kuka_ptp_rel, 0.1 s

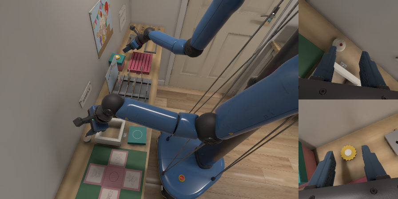R joints 49 8 77 25 -44 144, 491 -585 71, 66 -31 -69, -42 -91 0, 49. L joints -17 14 82 -5 -63 -140, 626 66 113, 54 -9 -84, 29 -91 28, 44. Torso joints 782. Base. Camera 434 403 724, -9 -62 -78, -100 6 7

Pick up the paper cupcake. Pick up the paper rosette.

L: PTP_REL {A1 -0.48, A2 0.43, A3 -2.04, A4 -1.99, A5 2.05, A6 -5.71}
